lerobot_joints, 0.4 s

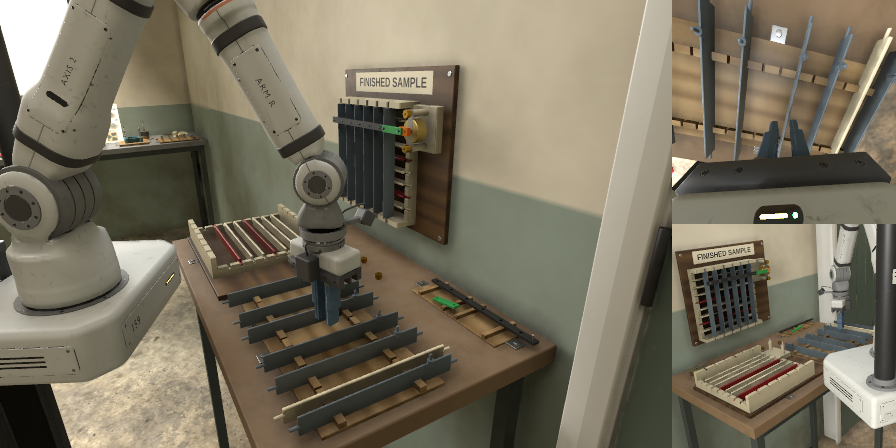R joints 6 28 125 0 27 -50, 480 -47 59, 0 0 -100, 69 -72 0, 15. Torso joints 518. Base. Camera 493 -622 423, 1 94 -34, 100 -2 -3
{"j1.pos": 6.4, "j2.pos": 27.6, "j3.pos": 125.1, "j4.pos": 0.2, "j5.pos": 27.3, "j6.pos": -50.1, "grip.pos": 14, "t1.pos": 518.4, "forward.pos": 0.0, "left.pos": 0.0, "turn_left.pos": 0.0}

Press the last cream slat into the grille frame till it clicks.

{"j1.pos": 15.0, "j2.pos": 33.4, "j3.pos": 113.3, "j4.pos": 0.0, "j5.pos": 33.1, "j6.pos": -44.7, "grip.pos": 14, "t1.pos": 518.4, "forward.pos": 0.2, "left.pos": 0.0, "turn_left.pos": 0.0}
